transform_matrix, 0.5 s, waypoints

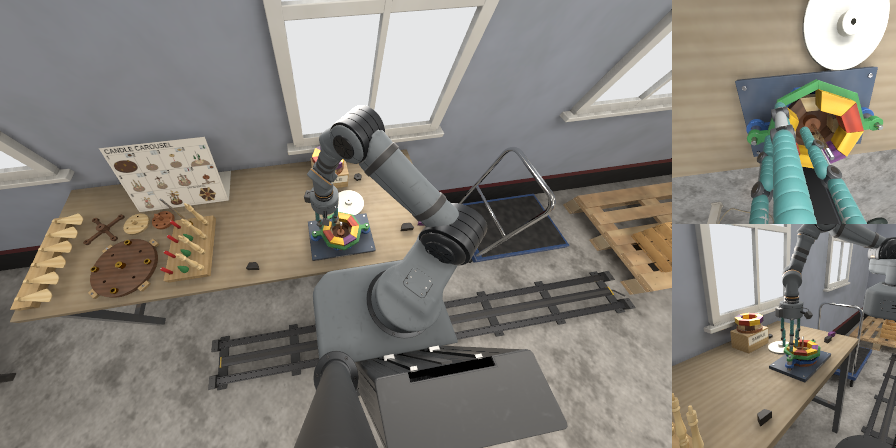R 447 129 107, 0 0 -100, 61 -79 0, 49. Base. Camera 3 159 936, 46 -7 -89, -16 -99 0
matrix: 0.791 0.612 -0.003 0.447 0.612 -0.791 -0.001 0.129 -0.003 -0.001 -1.000 0.107; gripper: 0.049
base: 0.000 0.000 0.000

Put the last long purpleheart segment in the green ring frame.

matrix: 0.857 0.516 -0.002 0.466 0.516 -0.857 0.002 -0.048 0.000 -0.003 -1.000 0.129; gripper: 0.053
